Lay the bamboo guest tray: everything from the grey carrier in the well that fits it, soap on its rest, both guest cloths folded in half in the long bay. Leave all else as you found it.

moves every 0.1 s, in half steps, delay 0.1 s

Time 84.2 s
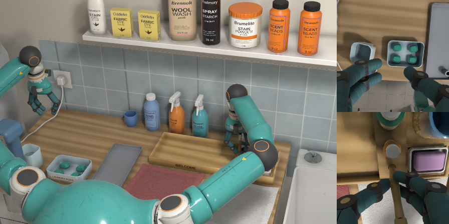C533 R551788632505600497595494468002t500489645i512508647m488508647e559742561 L380748650504599513595500468031t500525645i512477646m488476647e326729605

Rt500498500i500502500m500502500 L553520480496470497500
R501502502t500497500i500503500m500503500 L568528475496460496500
R500498500t500497500i500505500m500504500 L577534471496456496500
R500492500t500492500i500510500m500510500 L581538469493454495500
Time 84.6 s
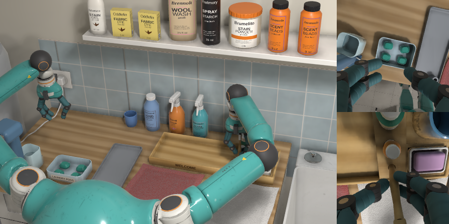C533 R551788633505600497595494468006t500486645i512510647m488510647e559742561 L391753646504599512599498488031t500525645i512477646m488476647e330729609

R500478500t500485500i500517500m500517500 L582538468493452495500
R501466497t500485500i500518500m500518499e496478500 L582540468494452496500
R496460482 L582542468496452496500
R489460465m500506500 L582544468496452496500e552498532
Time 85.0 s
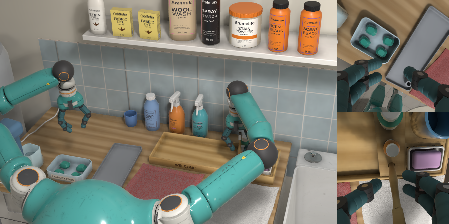C533 R551784632505600497595494468035t500473645i512525647m488525647e558739561 L408761639502600508597496523031t500525645i512477646m488476647e339729617

R479468441i500502500 L582544468494452496500e558496531
R474478426500498500500 L582548468494452496500e567498531
R466464432498484501500 L582550468495450498500
R457442450499468503500 L582550468495450498500
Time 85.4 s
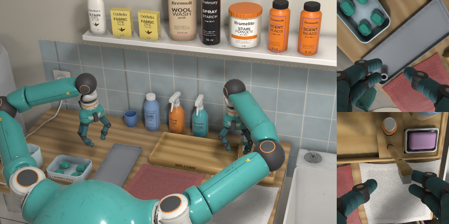C533 R547778621506600497595494469045t500468645i512531647m488531647e563736552 L426771632501600505583496556031t500525646i512477646m488476647e353729624

R453446468497458504500 L582554468495452498500
R451466478497452504500 L581556469495452498500
R449486483497450504500 L579554470495454498500
R448500486497450504500 L575552471496456497500
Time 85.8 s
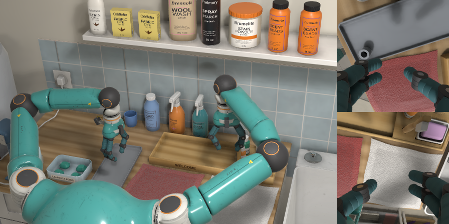C533 R537767612505600498600495497045t500468645i512531647m488531647e563732549 L444783624500600502558498582031t500525646i512477646m488476647e370731630

R448512486497448504500 L558542478497466499500
R448520486498448505500 L538528483498476501500
R448528486500450504500 L521514492
R449534487500450504500e499508507
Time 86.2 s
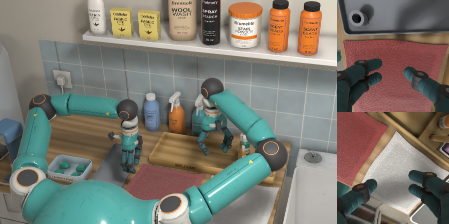C533 R526769609503600498594497535045t500468645i512531647m488531647e563733550 L457792619499600500535500594031t500525646i512477646m488476647e383734632

R449538487499450503500 L498500501499500498500
R447542488499450503500
R447546488500450504500
R449550487500450504500
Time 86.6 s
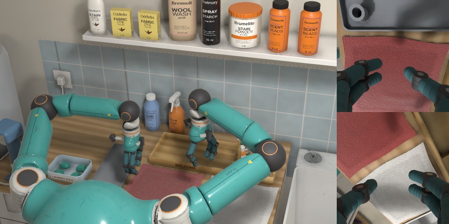C533 R515778607502600499574499567045t500468645i512531647m488531647e562736553 L457792619500600500533500594031t500525646i512477646m488476647e384735632

R451552487501452502500
R452550488501454502500
R462538492501464502500e495514516
R475526495499474503500
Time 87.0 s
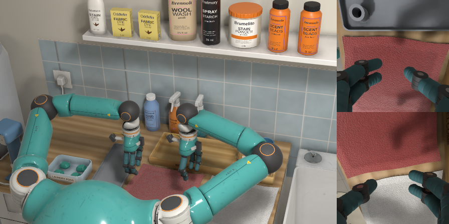C533 R504788604501600500545500589045t500468645i512531647m488531647e561741558 L457792619500600500534500594031t500525645i512477646m488476647e384735632

R487514497501486502500
hold
R500500500
hold
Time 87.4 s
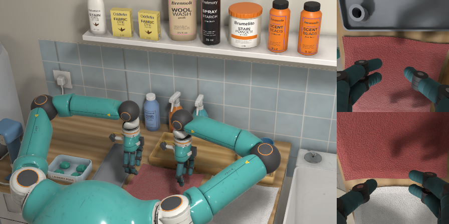C533 R501792603500600500533500594045t500468645i512531647m488531647e561742559 L457792619500600500534500594031t500525646i512477646m488476647e384735632

hold
hold
R502512504t500502500i500497500m500497500 L494514501
R504528507500502500500t500504500i500495500m500495500 L488528504e489504501
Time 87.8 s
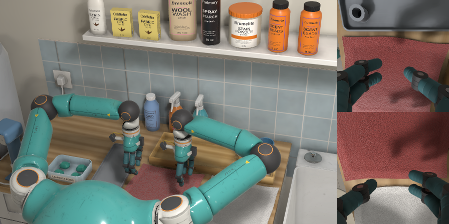C533 R501792603500600500534500594045t500468645i512531647m488531647e561742559 L457792619500600500534500594031t500525646i512477646m488476647e384735632

R504548509t500504500i500495500m500495500 L484546504500502500500e484514504
R504560509500502500500t500504500i500495500m500495500 L484556504
R503560505t500502500i500499500m500498500 L488560504
R501552502t500505499i500496499m500496499 L495550503
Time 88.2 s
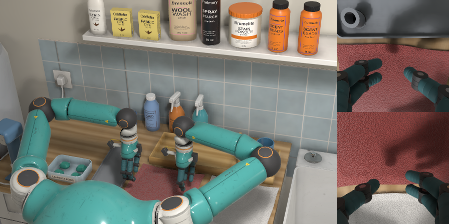C533 R502801605500600500535500594036t500472645i512526647m488526647e561747560 L454802620500600500535500594031t500525646i512477646m488476647e381738633

R500540500t500501500i500499500m500499500 L498538501
R500524500t500503499i500496499m500496499 L502524499
R500510500t500500501i500501500m500501500 L502512499
hold
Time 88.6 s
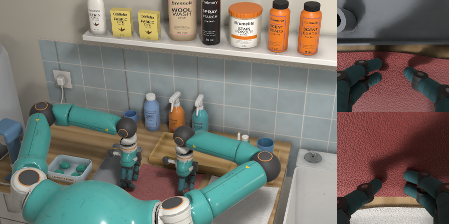C533 R502810606500600500535500594030t500475645i512523646m488523646e561752561 L454810620500600500535500594031t500525646i512477646m488476647e381743634

R499502498i500502501
Rt500499500
Rm500501501
Rm500501501
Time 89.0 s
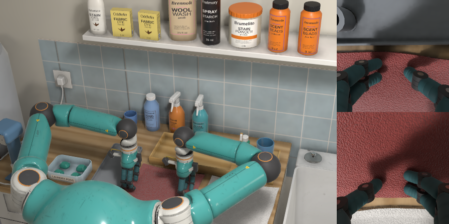C533 R502810605500600500535500594031t500476645i512524646m488524646e561752560 L454811620500600500535500594031t500525646i512477646m488476647e381743634

L498502501
L498506501
L501506502
hold
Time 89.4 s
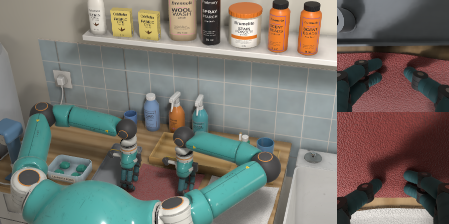C533 R502810605500600501535499594031t500475645i512524646m488524647e561752560 L453811620500600500535500594031t500525645i512477646m488476647e380743634

hold
Rt500499501m500502501
hold
Ri500502501 L500504500
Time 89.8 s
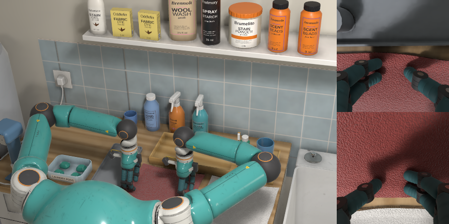C533 R502810605500600501535499594031t500475645i512524646m488524647e561752560 L454812620500600500535500594031t500525645i512477646m488476647e381744634

Rm500502500 L500508500
hold
hold
Rt500498500
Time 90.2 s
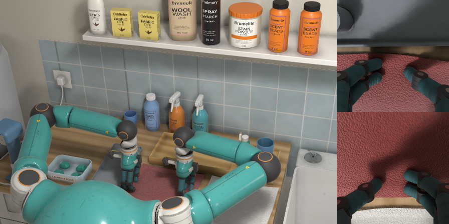C533 R502810605500600501535499594031t500475646i512524647m488524647e561752560 L454812620500600500535500594031t500525645i512477646m488476646e381744634

hold
Li500499500
Lt500501500
Rt500503500i500497500m500498500 Lt500497500i500502500m500503500
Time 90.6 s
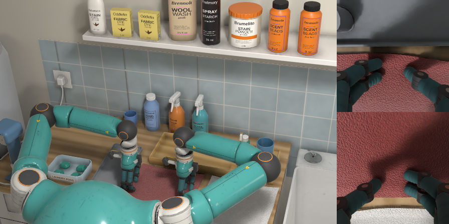C533 R502810605500600501535499594032t500474646i512524647m488524646e561752560 L454812620500600500535500594031t500525645i512477646m488476646e381744634

Rt500505500i500495500m500496500 Lt500495500i500504500m500505500
Rt500505500i500495500m500495500
Rt500505500i500494500m500495500 Lt500495500i500504500m500505500
Rt500505500i500494500m500495500 Lt500495500i500504500m500505500
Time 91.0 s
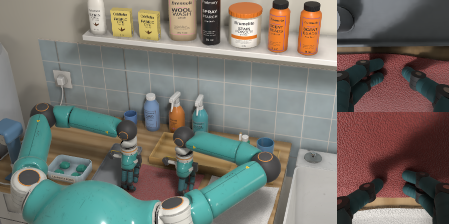C533 R502810605500600501535499594025t500478646i512521647m488521646e561752560 L453812620500600500535500594025t500521646i512479646m488480647e381744634

Rt500506500i500494500m500495500 Lt500495500m500505500
Rt500506500i500494500m500495500 Lt500495500i500504501m500505500
Rt500506500i500494500m500495500 Lt500495500i500504501m500505500
Rt500506500i500494500m500495500 Lt500495500i500504500m500505500
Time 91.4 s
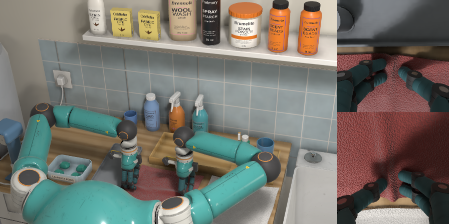C533 R502810605500600501535499594014t500484646i512515647m488516647e561752560 L453812620500600500535500594015t500516646i512483646m488485647e381744634

Rt500506500i500494500m500495500 Lt500494500i500505500m500505500
Rt500505500i500493499m500495500 Lt500494499i500505500m500505500
Rt500505500i500493499m500495500 Lt500493499i500505500m500505500
Rt500506500m500494500 Lt500493499i500505500m500506500
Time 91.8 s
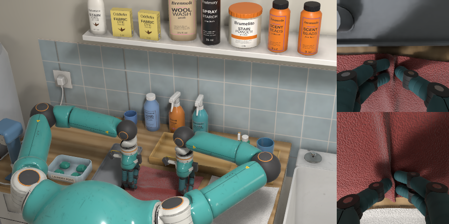C533 R502810605500600501535499594002t500491646i512509647m488511647e561752560 L454812620500600500535500594005t500511646i512489646m488489647e381744634

Rt500501499i500493499m500494499 Lt500498499i500505500m500506499
Ri500497499m500493499 Li500506500m500502499
Rm500492499 Li500507500
Rm500493499 Li500507499
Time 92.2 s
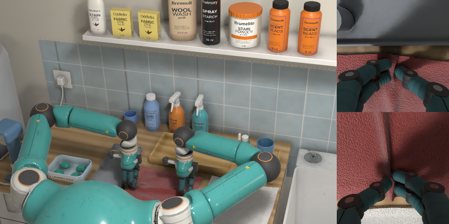C533 R501810605500600501535499594001t500490646i512508648m488508648e561752560 L454812620500600500535500594004t500512647i512491647m488491647e381744634

Rt500505498i500495498m500496498 Lt500494498i500504498m500504499
Rt500511495i500491496m500492495 Lt500487495i500507496m500509497
Rt500517492i500486494m500488493 Lt500481491i500512493m500513494
Rt500518491i500486493m500486493 Lt500481490i500513493m500514494
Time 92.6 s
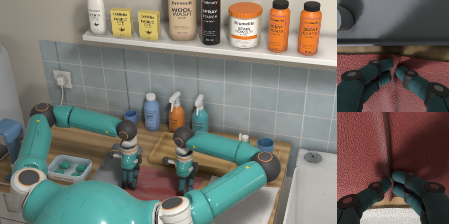C533 R501810605500600501535499594000t500490646i512507647m488506647e561752561 L454812620500600500535500594002t500512647i512493647m488492647e381744634

Lt500482491m500513494
hold
Li500514494
hold
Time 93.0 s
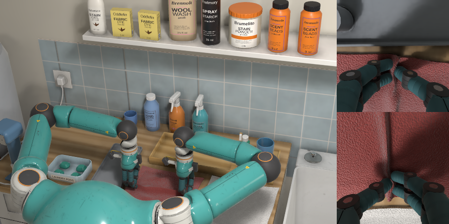C533 R501810605500600500535500594000t500491646i512506647m488506647e561752561 L454812620500600500535500594001t500510646i512493647m488493646e381744634

hold
hold
hold
R503484501 L498484501
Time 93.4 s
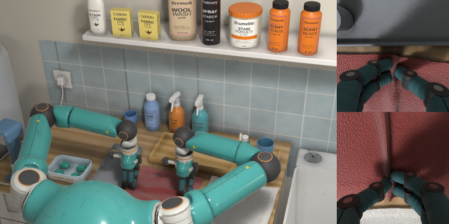C533 R501810605500600500535500594000t500491646i512506647m488506647e561752561 L454812620500600500535500594001t500510646i512493647m488493646e381744634

R503462501e498474496 L498462501
R501438502 L498436501
R500424500 L500420500
R500418500 L500414500
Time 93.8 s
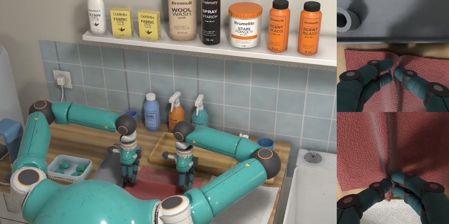C533 R502803606500600501535499594000t500491645i512506647m488505647e561747560 L454804620500600500535500594001t500510646i512493647m488493646e380740633

R504414504 L502410504
R513414512502500499500 L510412511503500501500
R523418520505500497500 L521418521506500499500
R541434533511498495500e500472487 L541436533512498496500
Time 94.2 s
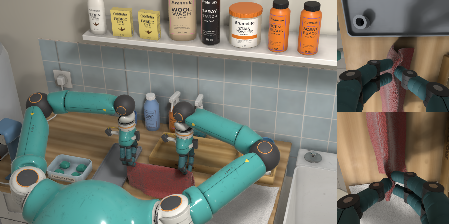C533 R503784606500600501535499594000t500491645i512506647m488505647e560740560 L455785621500600501534499594001t500510646i512493647m488493646e380731631

R557452547515496495500e503476483 L555454548515498495500
R565470559517498494500 L563472560517498494500
R566482565519498493500 L565488568519498493500
R563488572521498492500 L563496576521498492500
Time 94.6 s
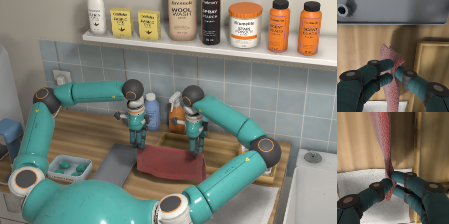C533 R514773616504599511533488594000t500491645i512506647m488506647e560735557 L466774631504599511533489594001t500510646i512493647m488493646e389726629

R556492577521498492500 L556498581521498492500
R546498582521500492500 L547500586521498494500
R539502588521500492500 L538502590521498494500
R535504592521500492500 L533504593521500492500
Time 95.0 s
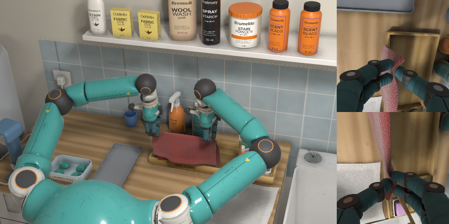C533 R526770633509596525532473591000t500491645i512506647m488506647e560737558 L478773648508597525531474591000t500511646i512493647m488493646e399727628

R531504594521500492500 L531506594521500492500
R530506592521500492500 L531506594521500492500
R529508589521500494500 L530510592521500492500
R524522575518500496500 L523524578517500494500
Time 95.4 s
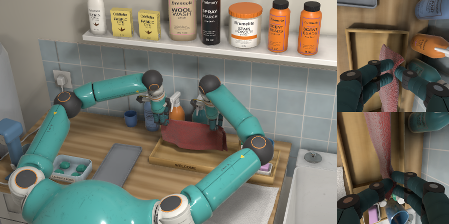C533 R533771653514591538530459586000t500491645i512506647m488506647e555739565 L485773668513592538529460587000t500511646i512493646m488493646e406730627

R516536555513500496500 L517538556513498496500
R507546523 L508546525
R497548495502500499500 L496548497502500499500
R490540471496500502500 L489540474496500502500e477504507
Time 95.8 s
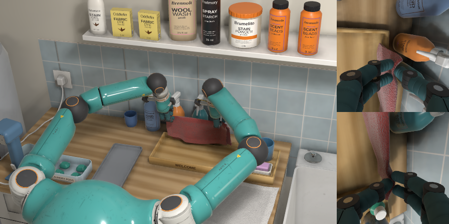C533 R537777665516587546529451582000t500491645i512506647m488506647e553744569 L489779680515587546528451583000t500511646i512493646m488493646e410735627

R485532456492498502500e520502477 L484532459493500504500
R482532451488500504500 L483532453490500503500
R483538453487500504500 L483538453488500504500
R485546456487500504500 L484546459487500504500
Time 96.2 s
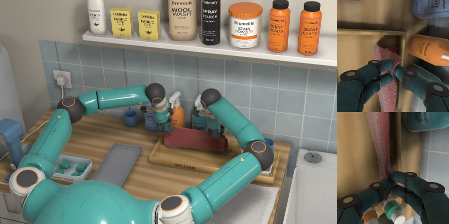C533 R534785657515589542529455585000t500491645i512506647m488506647e557745565 L486787672514590542529455585000t500511646i512493646m488493646e405736629

R487548462485500505500 L487548464485500505500
R488546468483500506500 L489546470483500506500
R492544475481500507500 L492544475481500507500
R493542481481500507500 L493542481481500507500
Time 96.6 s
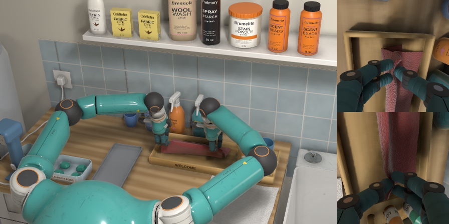C533 R531795648511594532531466589000t500491645i512506647m488506647e559749563 L483797664511594532530466589000t500511646i512493647m488493646e404740631

R495540485483500506500 L495540485482500504500
R496536487485500505500 L496534487484500504500
R496530488487500504500 L496530488487500504500
R498518492492500502500 L497518495
